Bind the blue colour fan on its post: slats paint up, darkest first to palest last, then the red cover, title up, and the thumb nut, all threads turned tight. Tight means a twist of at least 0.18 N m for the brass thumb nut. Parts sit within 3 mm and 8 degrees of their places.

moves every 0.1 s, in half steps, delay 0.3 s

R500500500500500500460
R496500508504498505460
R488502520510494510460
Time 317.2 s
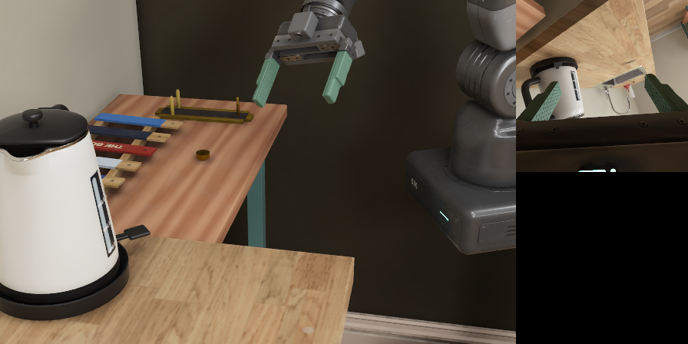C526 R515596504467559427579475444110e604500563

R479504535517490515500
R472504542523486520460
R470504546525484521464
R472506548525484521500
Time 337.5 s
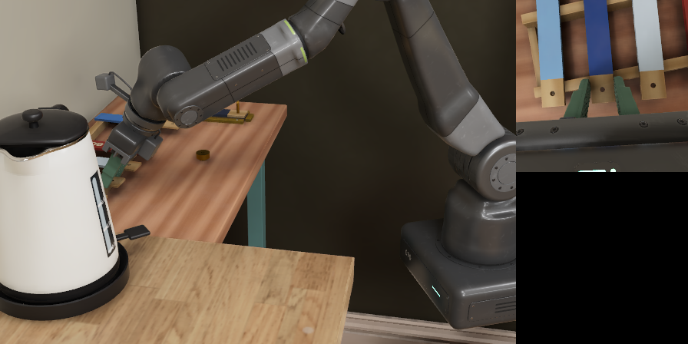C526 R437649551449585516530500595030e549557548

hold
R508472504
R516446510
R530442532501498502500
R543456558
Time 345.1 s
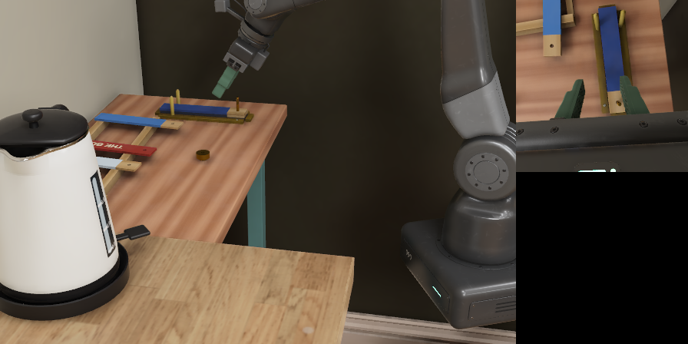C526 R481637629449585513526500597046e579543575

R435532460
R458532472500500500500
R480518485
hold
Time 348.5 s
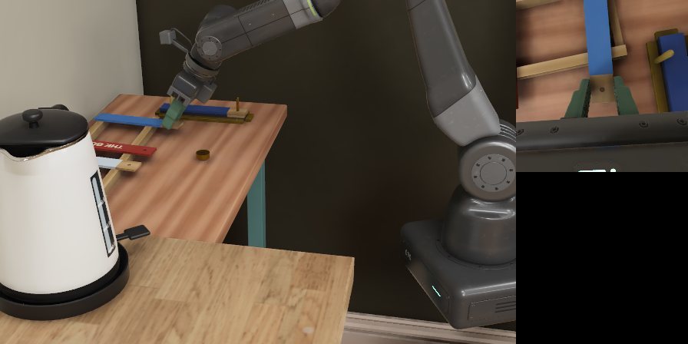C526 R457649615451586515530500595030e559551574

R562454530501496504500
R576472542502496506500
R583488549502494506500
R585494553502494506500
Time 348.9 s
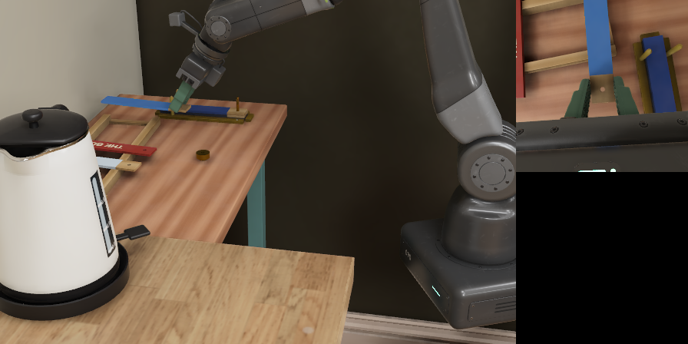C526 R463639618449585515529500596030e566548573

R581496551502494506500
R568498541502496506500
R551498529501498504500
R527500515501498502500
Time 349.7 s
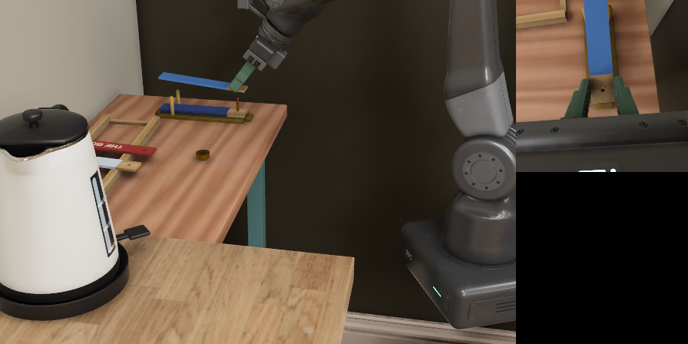C526 R490636634442580514522500597030e586542574

R502498499
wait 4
R502502499
R502506499
R502510499
R500510497
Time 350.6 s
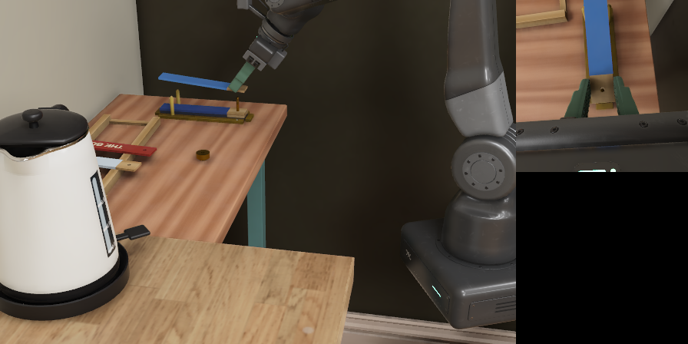C526 R490637634442580514522500597030e586542575

R500510497
R502510499
R502510499
R502510499
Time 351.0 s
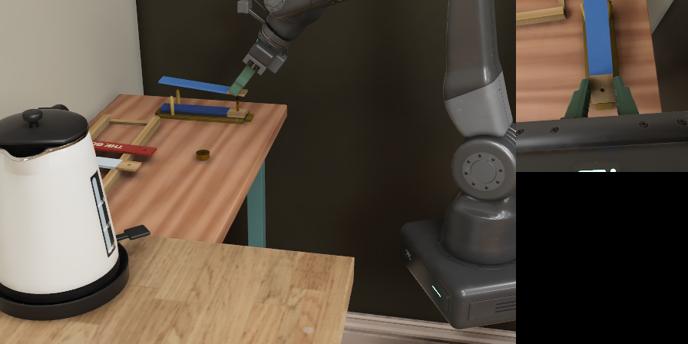C526 R490639634442580514523500597030e585542575

R502510499
R503510498
R503508498
R502508499
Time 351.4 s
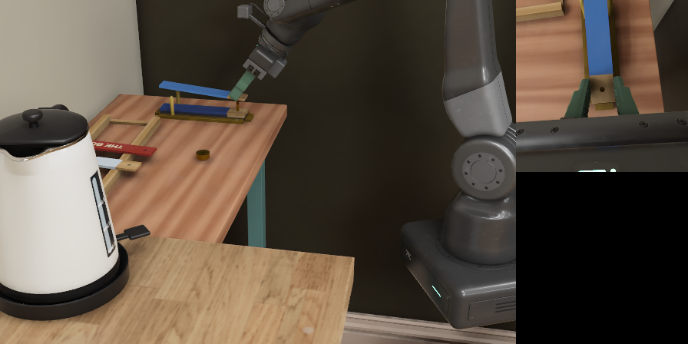C526 R490641634442580514522500597030e584542576

R502510499
R502510499
R502510499499500496500
R502512499498500491500
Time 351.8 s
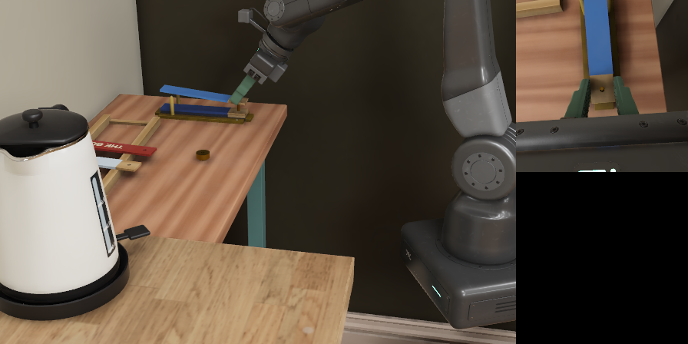C526 R490644634442580514522500597030e583543576

R500516500497500490500
R497512500497500490500
R499508498498500491500
R500506497499500493500
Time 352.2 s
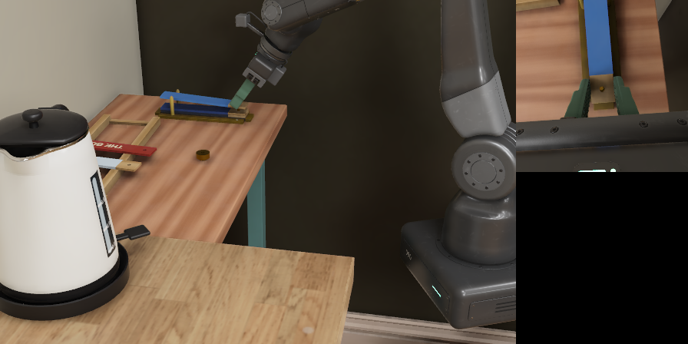C526 R490646634445583513522500597030e581543577

R502504499
R500502500
hold
R502500499
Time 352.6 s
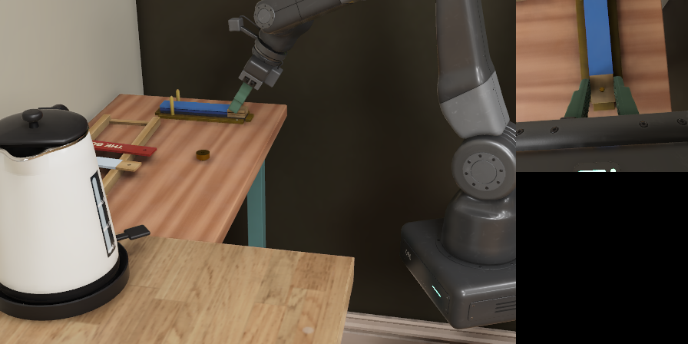C526 R490648634451586512522500597030e578544578

hold
R502500499500500500516
hold
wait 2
R502496499
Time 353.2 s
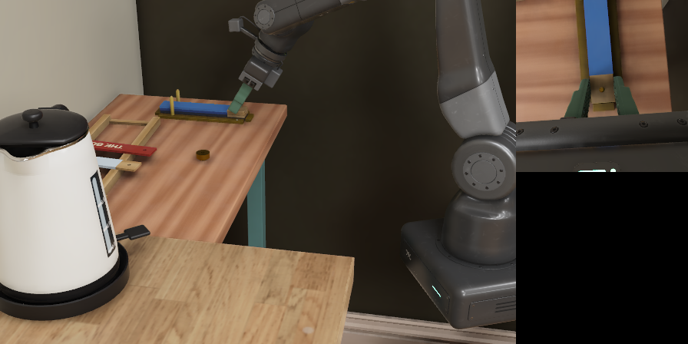C526 R490649634450586512522500597032e577544579

R502474499
R499448496
R486442473500502500500
R471450444
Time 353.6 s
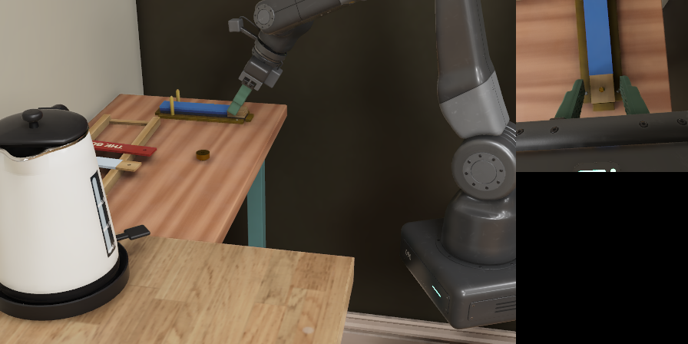C526 R490648634450586511522500597046e577544579

R458468424501502502500
R452486413
R449498410
R449500410498502501500
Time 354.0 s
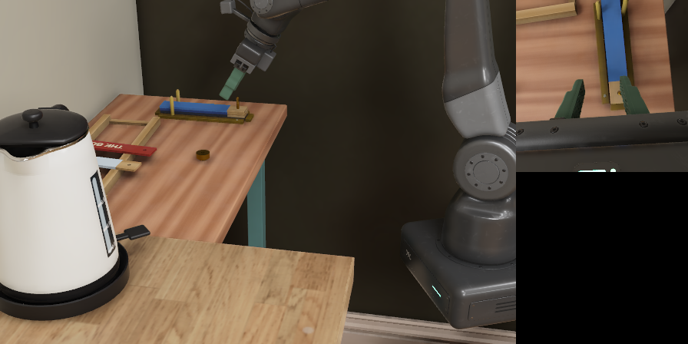C526 R485637626450586512524500597046e582543574

R449500410
R451498409501502502500
R452498410501502502500
R450500412498502501500
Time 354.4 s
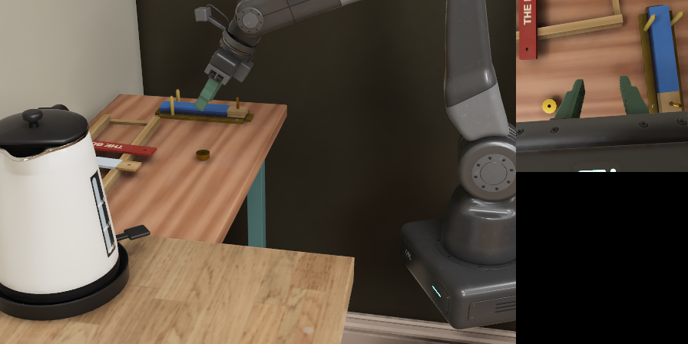C526 R474636607450586513525500597046e580543569

R450500412498502501500
R450498412
R452498410498502501500
R450498412
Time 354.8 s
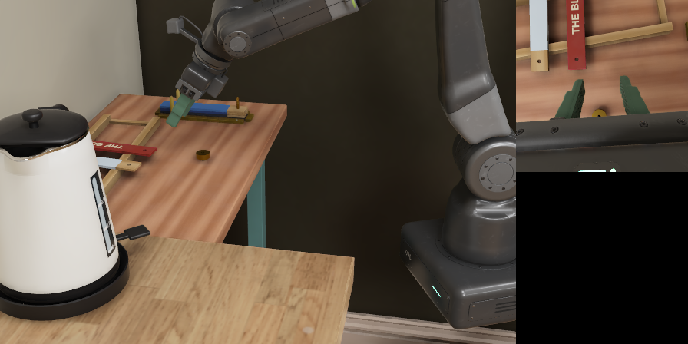C526 R462636587450585514527500596046e573544564

R450498412501502502500
R450498412501502502500
R452500410
R452500413498502501500
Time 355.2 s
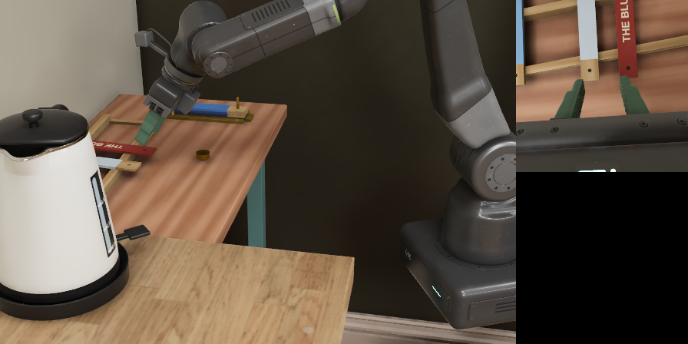C526 R451636567450585515529500596046e565548557

R453510415
R457522419
R465532436
R475532456500500503500
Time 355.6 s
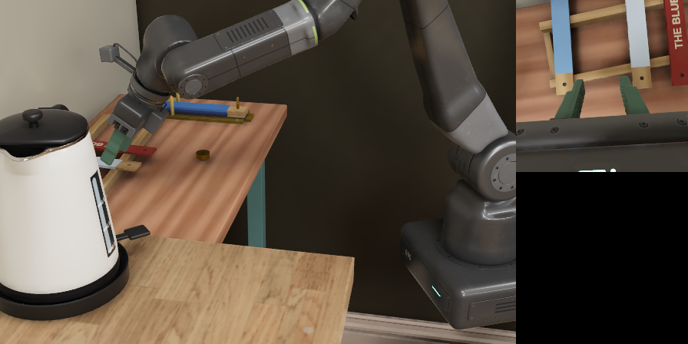C526 R440637547450585516530500595046e555553549

R488520479
hold
R501498502500500500500
hold
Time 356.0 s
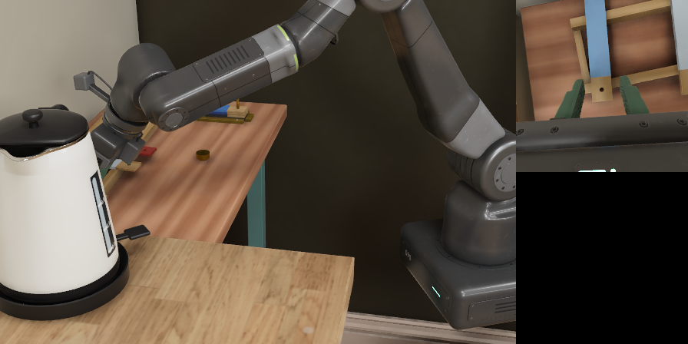C526 R432644535449585516531500595046e547560541

R503498500
hold
hold
R501498502
